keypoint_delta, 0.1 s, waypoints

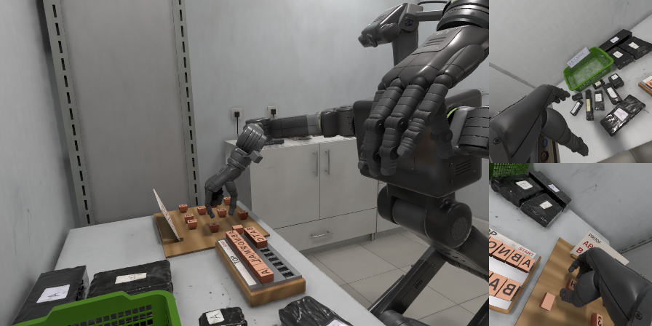R -83 332 874, 0 100 0, -96 0 -27, 23, tips 15 20 124, 15 73 126, 6 43 74, -10 40 66, -22 39 59. L 186 79 364, 0 100 0, 92 0 38, 96, tips 15 12 123, 21 -106 124, 4 -106 125, -13 -107 122, -28 -104 102. Base. Camera 415, -1 21 98, 100 5 0

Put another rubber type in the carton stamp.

R474521535504500500495500499t500500500i500500500m500500500r500500500l500500499 L500500500500501500500500500 B500500500
